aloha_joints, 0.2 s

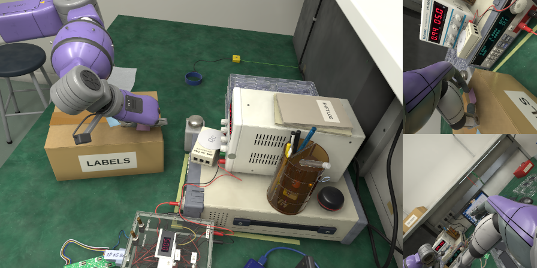R joints 65 21 9 130 -102 72 -112, 483 -86 1054, -3 100 -7, 99 4 12, 96, tips 15 -12 123, 21 106 124, 4 106 125, -13 107 122. L joints 153 67 -118 100 58 -111 70, 471 488 885, -47 31 -83, -54 -84 0, 14, tips 17 -26 106, 17 -67 108, 6 -44 67, -10 -42 59. Torso joints 258. Camera 966 211 1385, -53 51 -68, 63 77 8
[2.664, 1.163, -2.065, 1.752, 1.004, -1.934, 1.226, 0.15, 0.017, -0.026, 0.106, 0.017, -0.067, 0.108, 0.006, -0.044, 0.067, -0.010, -0.042, 0.059, 1.127, 0.361, 0.161, 2.270, -1.779, 1.252, -1.963, 1.00, 0.015, -0.012, 0.123, 0.021, 0.106, 0.124, 0.004, 0.106, 0.125, -0.013, 0.107, 0.122, 0.258]

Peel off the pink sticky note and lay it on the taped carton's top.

[2.656, 1.163, -2.066, 1.752, 1.002, -1.929, 1.232, 0.12, 0.017, -0.027, 0.106, 0.018, -0.063, 0.107, 0.006, -0.044, 0.067, -0.010, -0.042, 0.060, 1.126, 0.361, 0.161, 2.269, -1.779, 1.252, -1.963, 1.00, 0.015, -0.012, 0.123, 0.021, 0.106, 0.124, 0.004, 0.106, 0.125, -0.013, 0.107, 0.122, 0.258]
